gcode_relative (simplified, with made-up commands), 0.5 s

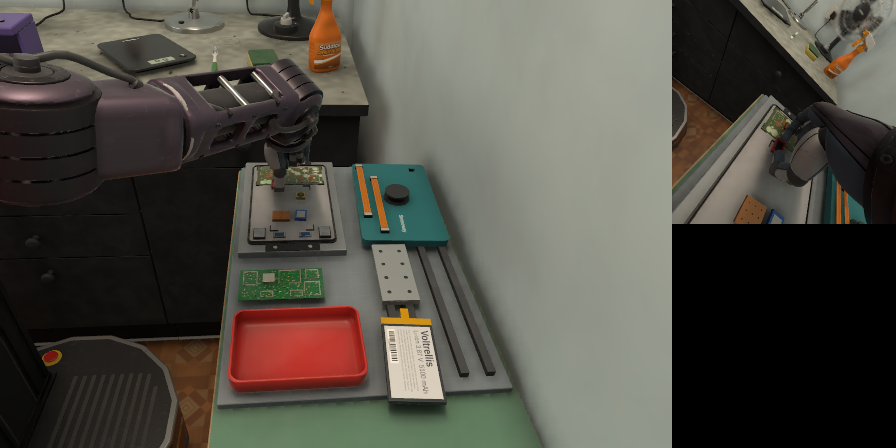R 511 -33 914, 0 -1 -100, 0 100 -1, 8, tips 15 24 92, 15 51 92, 6 38 53, -9 36 47, -18 35 43. Base. Camera 520 -646 1317, 10 78 -61, 99 -9 5

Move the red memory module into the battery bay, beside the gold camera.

G91 G1 X5.4 Y-13.7 Z0.3 A0.0 B0.0 C0.0 S0.0
